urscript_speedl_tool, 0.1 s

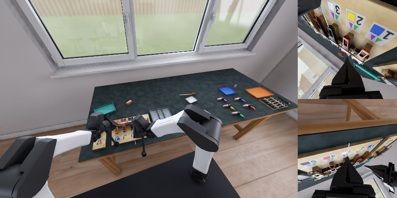R -97 666 326, -49 75 45, -87 -41 -27, 0. L -217 637 394, 21 60 77, -70 64 -31, 0. Camera 710, 0 69 72, 100 0 0

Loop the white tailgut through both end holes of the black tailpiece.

speedl(in_tool([-0.025, 0.001, 0.020, 0.00, 0.00, 0.00]), a=5) # right
rq_move(255) # right
speedl(in_tool([0.000, 0.000, 0.000, 0.00, 0.00, 0.00]), a=5) # left
rq_move(255) # left
